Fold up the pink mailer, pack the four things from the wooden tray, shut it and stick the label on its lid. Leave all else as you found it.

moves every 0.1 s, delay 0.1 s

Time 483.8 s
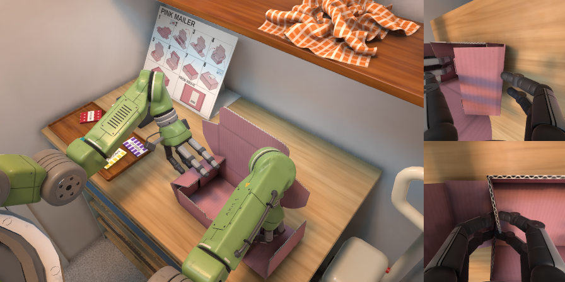C544 R535681356500600500428500569000t518500644i518513642m482507638r482493639e491622292 L491668397538584462441554560104t518517639i518397629m482397628r482533647e422630361

L510498489497500497500t501516507e501499498
Re501499501 L509500490t501522507e502505498
L506502492t500524505e502507497
Lt500513501e501502499
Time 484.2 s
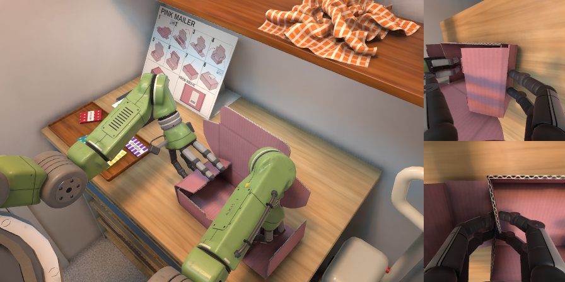C544 R535681356500600500428500569000t518500644i518513642m482507638r482493639e491622292 L495667393540582460442557558126t519540647i518397629m482397628r482535647e422631360

Lt499496500r500497500
Lt500487499r500494500
Lt500487498r500491500
Lt500491498i500504504m500511509r500499500
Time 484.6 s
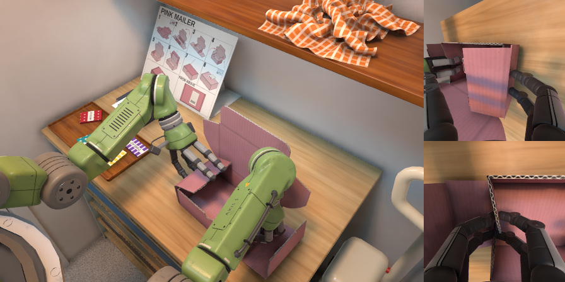C544 R535681356500600500428500569000t518500644i518513642m482507638r482493639e491622292 L495667393540582460442557558121t519534646i518397629m482397628r482534647e422631360

Lt500520500i500512510m500515511r500502500
Lm500515511
Lt500510500i500514510m500516510
Lt500482499i500516510m500516509
